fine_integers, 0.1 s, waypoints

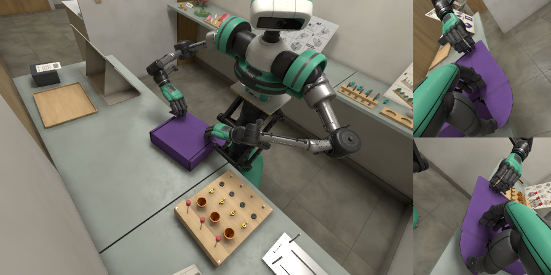R 418 -158 898, -1 22 -98, -9 97 22, 62, tips 15 8 124, 21 85 126, 4 85 125, -12 86 121, -27 88 110. L 399 97 895, 1 -22 -97, -8 97 -23, 63, tips 14 -8 124, 21 -85 126, 4 -86 125, -12 -86 122, -27 -88 109. Base. Camera 903 476 1574, -51 -45 -73, -74 67 11
41815,-15774,89768,-1372,31154,3497,6190,1510,819,12416,2075,8497,12570,370,8521,12525,-1225,8609,12145,-2714,8751,10959,39886,9735,89463,-1252,31153,-3554,6254,1410,-783,12411,2116,-8521,12550,422,-8554,12508,-1220,-8596,12165,-2749,-8825,10898,0,0,0

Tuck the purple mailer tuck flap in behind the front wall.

41843,-15661,88878,-1298,30649,7034,6167,1460,839,12420,2071,8514,12570,373,8537,12528,-1222,8625,12146,-2704,8750,10959,39873,9568,88558,-1197,30445,-7033,6185,1697,-877,12509,2121,-8516,12553,424,-8527,12533,-1217,-8611,12166,-2756,-8827,10897,-39,-4,4
